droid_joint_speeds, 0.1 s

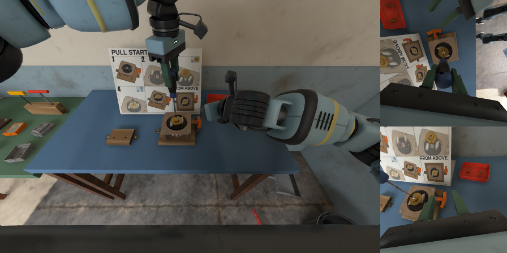R joints 105 37 -78 122 -145 75 65, 563 -72 155, 74 28 -62, 35 -94 0, 40. L joints 142 12 -98 68 112 -95 121, 572 56 262, 0 0 -100, -91 42 0, 33. Torso joints 375. Base. Head 0 50. Camera 203 0 472, 64 0 -76, 0 -100 0

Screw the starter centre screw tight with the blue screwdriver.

[0.00, 0.00, 0.00, 0.00, 0.00, 0.00, 0.00, 0.64, -0.02, 0.05, 0.00, 0.06, 0.01, 0.08, 0.76, 0.78, 0.000, 0.000, 0.000, 0.00, 0.00, 0.00]
